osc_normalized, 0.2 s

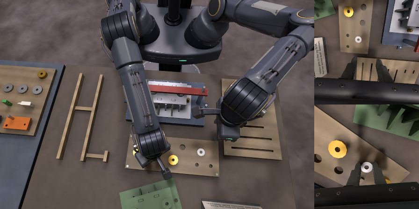R 629 -27 13, 1 0 -100, 64 -77 1, 26. L 555 170 170, 0 0 -100, -100 0 0, 44. Base. Camera 765 11 801, -40 -5 -91, -10 100 -2

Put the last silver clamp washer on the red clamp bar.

[-0.002, 0.000, 0.085, 0.000, 0.000, 0.000, 1.00, 0.021, -0.010, -0.065, -0.001, 0.002, 0.146, 0.21, 0.000, 0.000, 0.000]
